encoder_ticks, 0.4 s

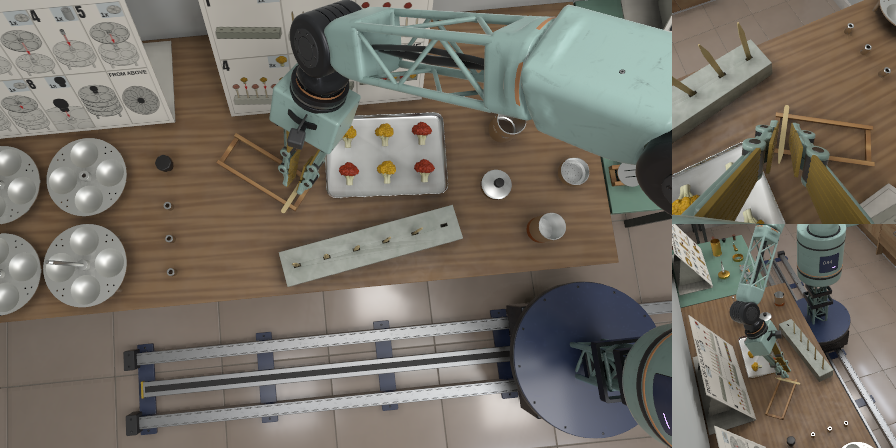R joints 42 60 69 30 57 68, 845 -534 901, 24 34 -91, 80 -60 -1, 19. Torso joints 157. Base. Camera 789 -314 1807, -1 -13 -99, -99 10 0
2521,2729,2838,2386,2697,2820,19,157,0,0,2048

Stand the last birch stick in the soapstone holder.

2522,2730,2846,2397,2682,2808,19,157,0,0,2048
